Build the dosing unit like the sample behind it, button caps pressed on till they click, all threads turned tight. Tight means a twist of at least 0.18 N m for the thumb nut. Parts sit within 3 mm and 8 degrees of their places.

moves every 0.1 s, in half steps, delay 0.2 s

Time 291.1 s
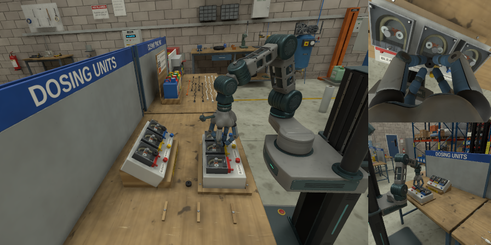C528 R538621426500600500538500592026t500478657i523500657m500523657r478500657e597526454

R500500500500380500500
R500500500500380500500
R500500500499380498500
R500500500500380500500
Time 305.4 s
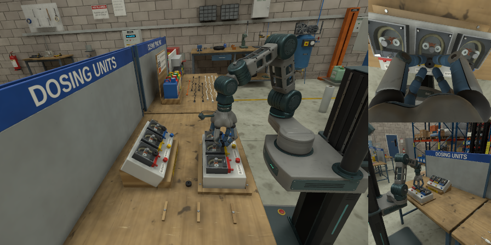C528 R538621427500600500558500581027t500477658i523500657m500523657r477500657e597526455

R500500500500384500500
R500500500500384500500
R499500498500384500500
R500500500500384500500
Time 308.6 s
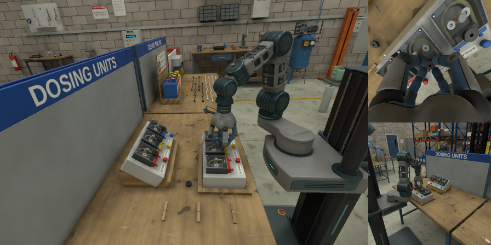C528 R537623426500600500600500499022t500480658i521500658m500521658r479500657e593523457

R500502500500588500500t500508496i488500494m500488494r510500495
R503502501500606500500t500514493i477500488m500478488r519500490
R502500499500610500500t500518490i472500483m500473484r525500485
R502500499500610500500i473500484r524500486
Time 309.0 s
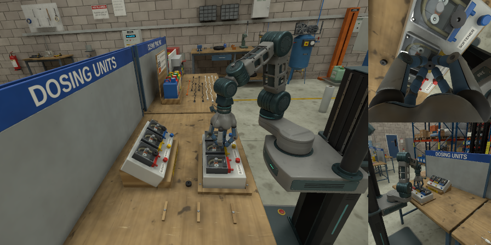C528 R537623426500600500589500454020t500481657i520500657m500519657r481500657e593523456

R502500499499610498500t500517491m500475485
R502498499499610498500i474500485
R502498499500610500500
R502498499502610499500e504506495
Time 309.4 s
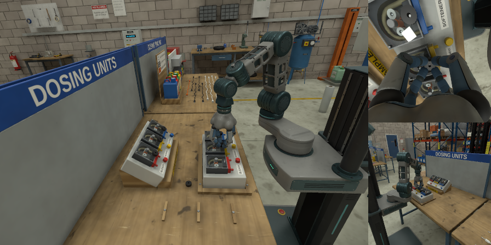C528 R537623427500600500528500404018t500482656i519500657m500519657r482500656e593523456

R502498499499610498500
R502498499500610500500
R501500497500610500500
R501498497500610500500
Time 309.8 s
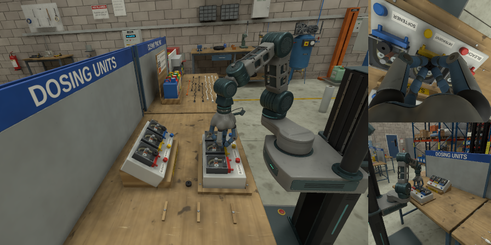C528 R537623427500600500450500413018t500482656i519500657m500519657r482500657e594524456

R501498497500610500500
R501498497500610500500
R501498497498610501500
R501498497498610501500e507506496
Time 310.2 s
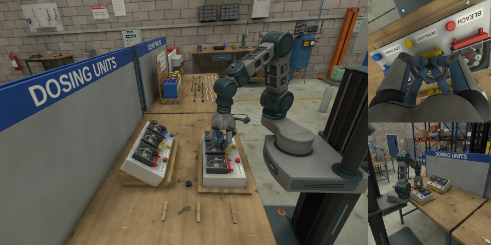C528 R537623427500600501403501476018t500482656i519500657m500519657r482500657e594524456

R501498497500610500500
R501498497500610500500
R499498498500610500500
R499498498500610500500
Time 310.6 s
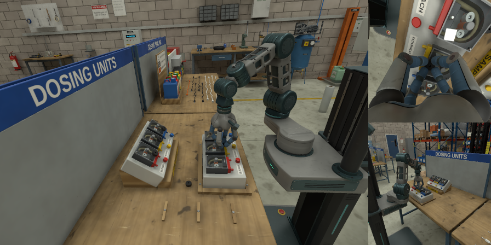C528 R538623427500600500416500554018t500482656i519500657m500519657r482500656e595525455

R499498498500602500500
R499498498498566501500
hold
R499498498500506500500
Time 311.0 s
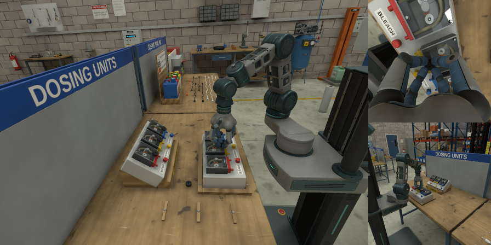C528 R538623427501600500474500596018t500482656i519500657m500519657r482500657e594525455

hold
hold
R500498500500504500500t500512494i480500489m501480489r519500489
Rt500504498i493500497m500493497r506500497
Rt500499500i501500500m500501500r499500500
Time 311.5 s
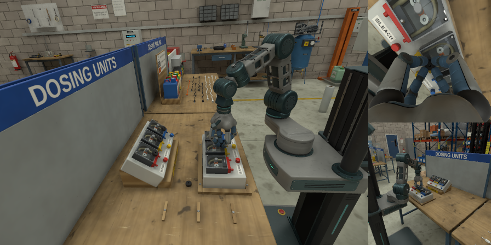C528 R538623427501600500478500598018t500482656i519500657m500519657r482500657e595525455

R500500500t500497500i503500500m500503500r497500500
Rt500497500i503500500m500503500r497500500
R500500500500502500500
R500498500t500497500i503500500m500503500r497500500
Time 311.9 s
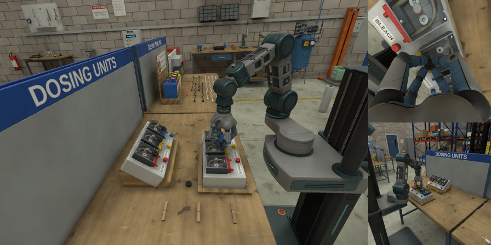C528 R538623426501600500479500598022t500480657i521500657m500521657r479500657e595525455

R500484500
R500472500
R495468496500492500500t500499500i502500500
R488474490500482500500t500499500m500501500r499500500
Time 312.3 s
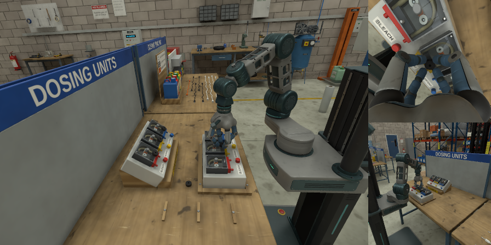C528 R538622426501600500480500598029t500476657i524500657m500524657r477500657e595525455

R476484481500466500500r499500500
R465492473500450500500t500499500r498500500e470510482
R453498462500432500500
R445504456498418501500
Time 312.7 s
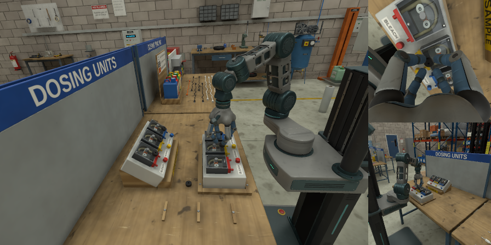C528 R535617424500600500467500594031t500475657i525500657m500525657r475500657e594524455

R439508453498412501500
R438508451501410502500
R440510450501408502500
R439514448499408503500
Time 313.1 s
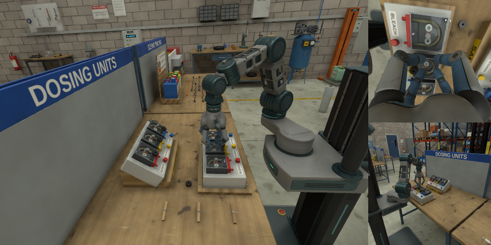C528 R524617416501600499422501562032t500475657i525500657m500525657r474500657e583527450

R438516451499410503500
R441518452501410502500e443530460
R444524453501412502500e446534461
R447530455500418500500
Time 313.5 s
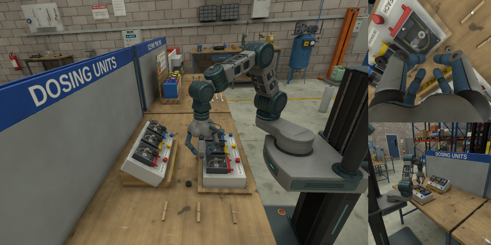C528 R511620405500600500400500500032t500475657i525500657m500525657r474500657e569532442

R455536465498434501500
R465544473499452503500
R484556486499472503500
R495564494
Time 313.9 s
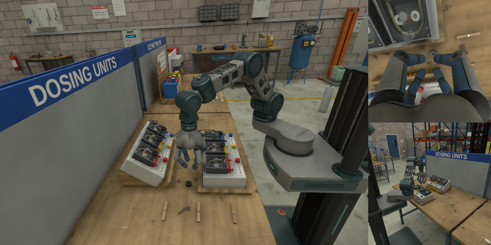C528 R500626396501600500417500445032t500475657i525500657m500525657r474500657e557539433

R498560501
R501546502
R501526502
hold
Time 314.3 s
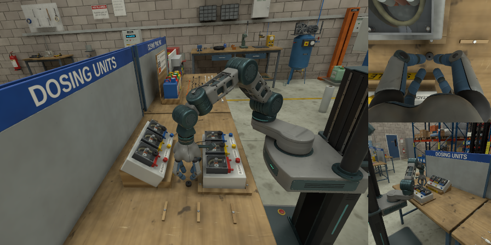C528 R497638394500600500424500435032t500475657i525500657m500525657r474500657e552543430

hold
hold
hold
R501514497502498499500
R501528497
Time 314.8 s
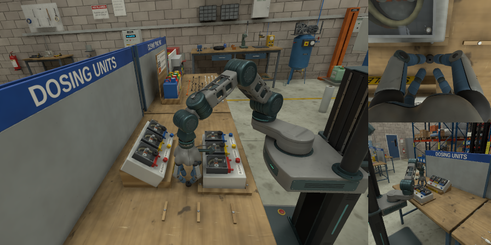C528 R497642394499600500424499435032t500475657i525500657m500525657r474500657e552544430

R501536497
R501532502e495518498
R501522502
R500512500
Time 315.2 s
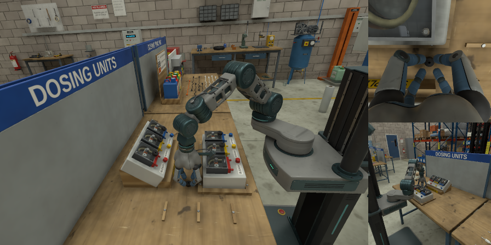C528 R497647394500600500425500434032t500475657i525500657m500525657r474500657e550546428

R499504498
hold
R500500500
hold
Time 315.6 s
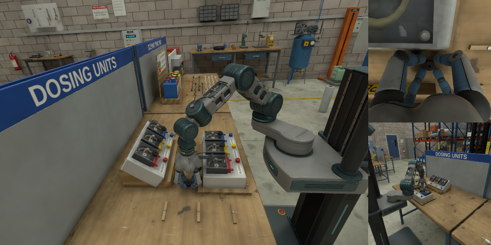C528 R497650394500600500425500434032t500475657i525500657m500525657r474500657e549548428

Rt500503500i496500500m500496500r504500500
hold
Rt500503500i496500500m500496500
Rt500503500i495500500m500495500r504500500
Rt500503500r504500500
R500500500500498500500t500504500i495500500m500500501
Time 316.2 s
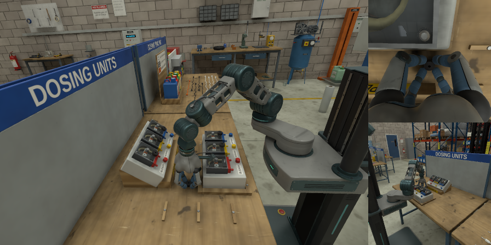C528 R497650394500600500425500434025t500478657i522500657m500522657r477500657e549548428

Rt500503498i493500496m500493496r506500497
Rt500508496i486500492m500485492r514500493
Rt500512494i479500488m500478488r521500489
R500496500i481500489m500480489r519500489
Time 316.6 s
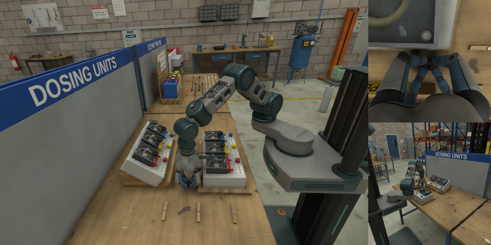C528 R497650394500600500425500434022t500479657i519500658m500520657r479500657e550548428

R500482500
R503462501
R507436501500496500500m500481490r518500490
R514414502500490500500
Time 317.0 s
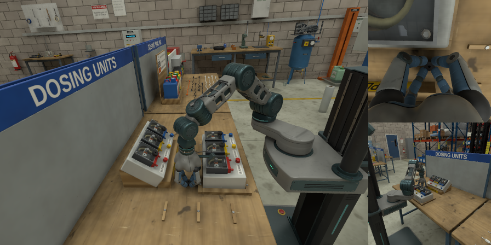C528 R497647394500600500425500434019t500480656i518500656m500519657r480500656e550548428

R535400506500476500500
R557396510499460498500
R583404515499442498500
R600422518502428499500
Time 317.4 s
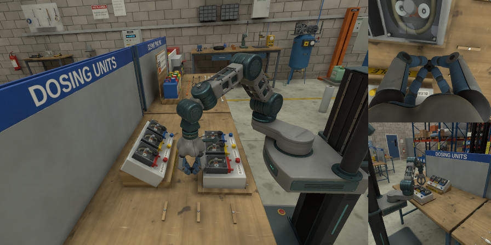C528 R502629394499600500434499425019t500480656i518500656m500519657r480500656e557540432

R610446519502422499500
R609466518502422499500
R592494515501434497500
R567516512501452497500
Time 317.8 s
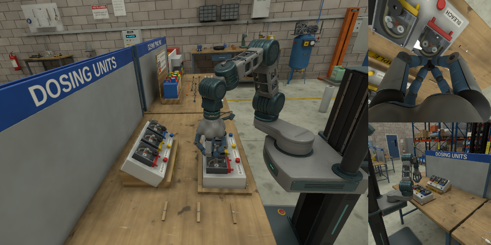C528 R523614398499600500480499402019t500480656i518500656m500519657r480500656e575529441

R539532506501472497500
R517534502500488500500e508504494
R504524500500496500500
R503508501
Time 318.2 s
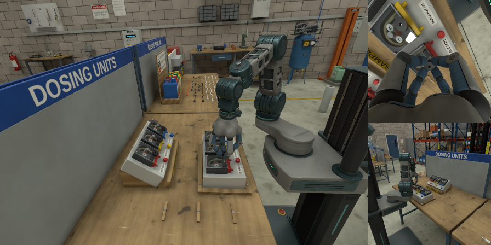C528 R536617400500600500510500401019t500480656i518500656m500519657r480500656e585525447

hold
hold
hold
R498502501
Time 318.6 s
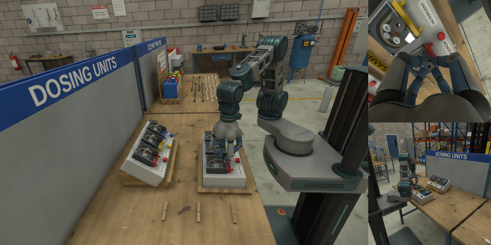C528 R536619400499600500511500401019t500480656i518500656m500519657r480500656e585526446

R497506499501500497500
R500510500
R500510500500500500500
R500510500
